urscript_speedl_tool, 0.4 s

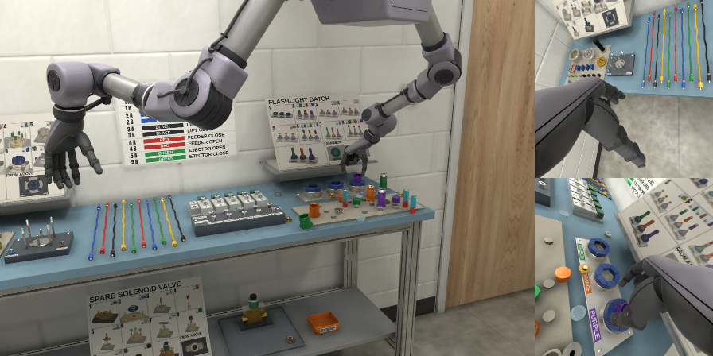R 320 450 1606, 2 100 1, -89 1 45, 33, tips 15 13 125, 23 79 125, 5 43 69, -11 41 61, -27 39 55. L -431 261 963, 32 93 -19, 78 -37 -51, 96, tips 15 12 123, 26 -105 124, 5 -106 125, -16 -106 122, -40 -102 103. Base. Camera 1402, -1 28 96, 100 3 0

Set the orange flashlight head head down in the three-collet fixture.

speedl(in_tool([0.229, 0.040, -0.020, 0.00, 0.02, -0.11]), a=5) # right
rq_move(159) # right
set_thumb([0.000, 0.000, 0.000]) # right
set_index([0.000, 0.000, 0.000]) # right
set_middle([0.000, 0.002, 0.009]) # right
set_ring([0.000, 0.000, 0.005]) # right
set_little([0.000, -0.001, 0.004]) # right
speedl(in_tool([0.000, 0.000, 0.000, 0.00, 0.00, 0.00]), a=5) # left
rq_move(0) # left
set_thumb([0.000, 0.000, 0.000]) # left
set_index([0.000, 0.000, 0.000]) # left
set_middle([0.000, 0.000, 0.000]) # left
set_ring([0.000, 0.000, 0.000]) # left
set_little([0.000, 0.000, 0.000]) # left
set_base([0.000, 0.000, 0.000])
